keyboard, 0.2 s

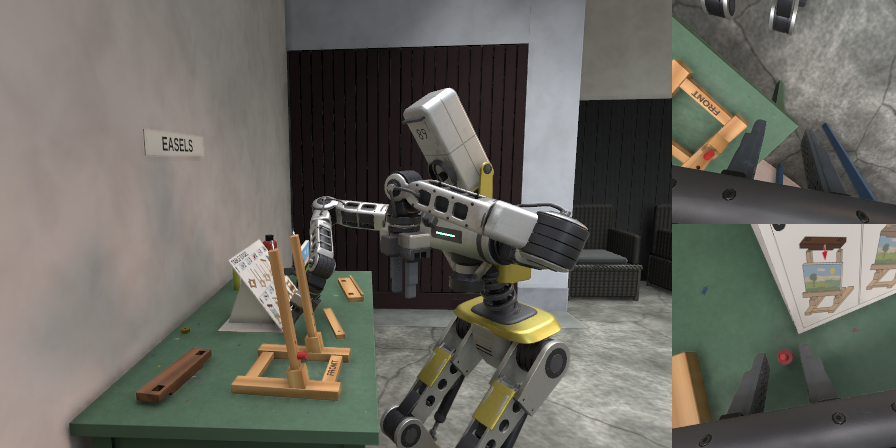R -142 475 1244, -48 87 14, 27 0 96, 32. L 135 262 878, 1 100 1, 44 0 -90, 38. Base. Camera 1198, 0 14 99, 100 1 0

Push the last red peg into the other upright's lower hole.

R> f1 s1 e1
